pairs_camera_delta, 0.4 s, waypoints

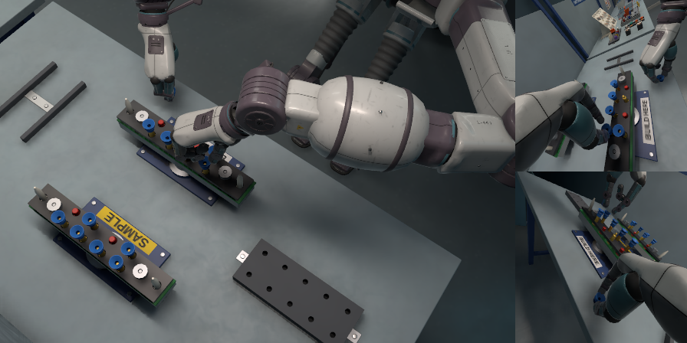R -212 -197 1251, -2 45 89, -3 89 -45, 7, tips 21 39 153, 24 76 155, 9 56 78. L -107 -31 1032, -1 48 88, 100 6 -2, 5, tips 21 -40 153, 23 -77 155, 9 -54 93. Base. Camera 1058, 2 -45 -89

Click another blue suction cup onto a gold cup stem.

R: position x=+0 y=+0 z=+0 rotation rx=+0.1 ry=+0.0 rz=+0.0 grip=-7 thumb thumb_x=+1 thumb_y=+9 thumb_z=-2 index index_x=+1 index_y=-9 index_z=-2 middle middle_x=+0 middle_y=+0 middle_z=+0 | L: position x=+0 y=+3 z=+5 rotation rx=+0.6 ry=-0.3 rz=+0.2 grip=-4 thumb thumb_x=+0 thumb_y=-9 thumb_z=-2 index index_x=+2 index_y=+10 index_z=-2 middle middle_x=+0 middle_y=+0 middle_z=-2 | base forward=+0 left=+0 turn_left=+0.0
